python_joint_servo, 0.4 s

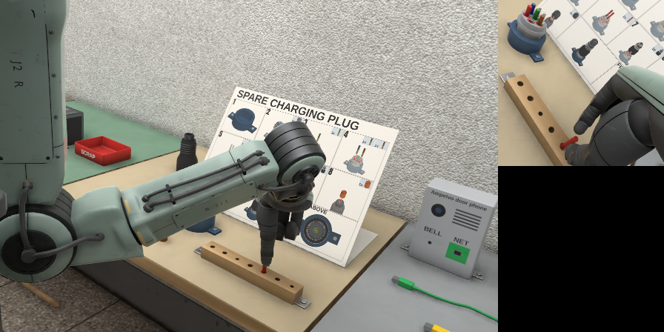R joints 48 -7 121 32 -95 -54, 404 -184 69, 0 0 -100, 97 26 0, 6, tips 20 38 148, 21 74 150, 8 52 89, -13 49 80. Torso joints 687. Camera -284 -412 504, 86 36 -36, 42 -90 12
arm.servo_j([0.838, -0.118, 2.113, 0.566, -1.654, -0.949])
arm.gripper.move(0.006)
arm.move_thumb(0.020, 0.038, 0.148)
arm.move_index(0.021, 0.074, 0.150)
arm.move_middle(0.008, 0.052, 0.089)
arm.move_ring(-0.013, 0.049, 0.080)
torso.move(0.687)

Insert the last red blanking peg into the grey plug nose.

arm.servo_j([0.834, -0.123, 2.104, 0.559, -1.640, -0.955])
arm.gripper.move(0.001)
arm.move_thumb(0.020, 0.042, 0.148)
arm.move_index(0.021, 0.070, 0.150)
arm.move_middle(0.008, 0.051, 0.089)
